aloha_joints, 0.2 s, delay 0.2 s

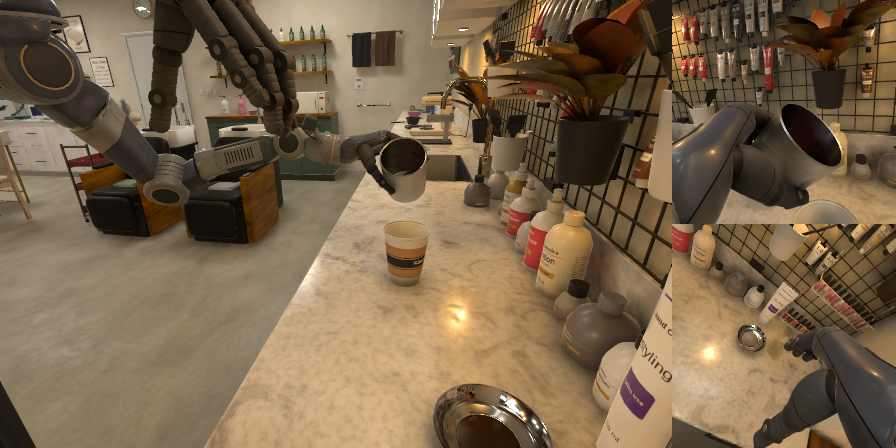R joints 10 111 -81 89 -105 92 -102, 493 34 356, 0 0 -100, 100 0 0, 96, tips 15 -12 123, 21 106 124, 4 106 125, -13 107 122, -28 104 102. L joints 75 43 -64 83 48 -22 25, 634 431 211, 73 -27 -62, -66 -52 -55, 74, tips 15 -6 126, 21 -95 126, 4 -95 126, -13 -94 122, -28 -95 107. Torso joints 698. Camera 657 -238 381, -22 90 -38, 97 22 -4
[1.310, 0.746, -1.116, 1.457, 0.829, -0.383, 0.444, 0.77, 0.015, -0.006, 0.126, 0.021, -0.095, 0.126, 0.004, -0.095, 0.126, -0.013, -0.094, 0.122, -0.028, -0.095, 0.107, 0.179, 1.944, -1.409, 1.549, -1.835, 1.614, -1.778, 1.00, 0.015, -0.012, 0.123, 0.021, 0.106, 0.124, 0.004, 0.106, 0.125, -0.013, 0.107, 0.122, -0.028, 0.104, 0.102, 0.698]

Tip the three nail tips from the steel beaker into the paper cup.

[1.325, 0.798, -1.241, 1.287, 0.823, -0.087, 0.245, 0.62, 0.018, -0.041, 0.123, 0.020, -0.072, 0.127, 0.004, -0.086, 0.126, -0.012, -0.093, 0.122, -0.028, -0.097, 0.107, 0.181, 1.944, -1.408, 1.552, -1.835, 1.614, -1.777, 1.00, 0.015, -0.012, 0.123, 0.021, 0.106, 0.124, 0.004, 0.106, 0.125, -0.013, 0.107, 0.122, -0.028, 0.104, 0.102, 0.698]
